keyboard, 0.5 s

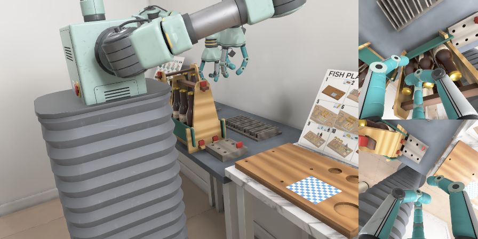R 154 182 1016, -7 98 17, 43 18 -89, 33, tips 0 17 122, 24 14 147, -24 14 147. L 122 272 1334, -5 100 4, 44 6 -90, 35, tips 0 -17 120, 26 -15 146, -26 -15 147. Base. Camera 538, -4 31 95, 99 11 0

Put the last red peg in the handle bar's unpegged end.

R> d35 f2 s71 x1 thumb 0 -1 -1 L> d51 f62 s84 i3 j1 thumb 0 0 2
